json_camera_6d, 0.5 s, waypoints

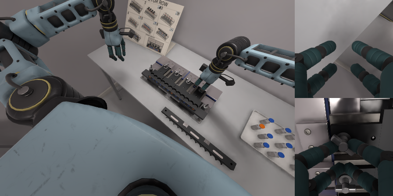R 280 -62 523, 0 44 90, -71 63 -31, 10, tips 17 -14 130, 19 13 130, -19 7 128, -19 -6 128. L -142 -215 501, 0 44 90, -7 90 -44, 20, tips 19 18 131, 19 -18 131, -19 -18 131, -19 18 131. Base. Camera 550, 0 -44 -90
{"right": {"position": [0.280, -0.062, 0.523], "rotation": [0.705, 0.636, -0.313, -0.709, 0.632, -0.312], "gripper": 0.010, "thumb": [0.017, -0.014, 0.130], "index": [0.019, 0.013, 0.130], "middle": [-0.019, 0.007, 0.128], "ring": [-0.019, -0.006, 0.128]}, "left": {"position": [-0.142, -0.215, 0.501], "rotation": [0.998, 0.060, -0.033, -0.068, 0.897, -0.437], "gripper": 0.020, "thumb": [0.019, 0.018, 0.131], "index": [0.019, -0.018, 0.131], "middle": [-0.019, -0.018, 0.131], "ring": [-0.019, 0.018, 0.131]}, "base": [0.000, 0.000, 0.000]}

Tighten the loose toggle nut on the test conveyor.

{"right": {"position": [0.282, -0.069, 0.507], "rotation": [0.700, 0.641, -0.314, -0.714, 0.628, -0.310], "gripper": 0.016, "thumb": [0.017, -0.017, 0.130], "index": [0.019, 0.015, 0.130], "middle": [-0.019, 0.010, 0.128], "ring": [-0.019, -0.009, 0.128]}, "left": {"position": [-0.142, -0.215, 0.501], "rotation": [0.998, 0.060, -0.033, -0.068, 0.897, -0.437], "gripper": 0.020, "thumb": [0.018, 0.018, 0.131], "index": [0.019, -0.018, 0.132], "middle": [-0.019, -0.018, 0.131], "ring": [-0.019, 0.018, 0.131]}, "base": [0.000, 0.000, 0.000]}
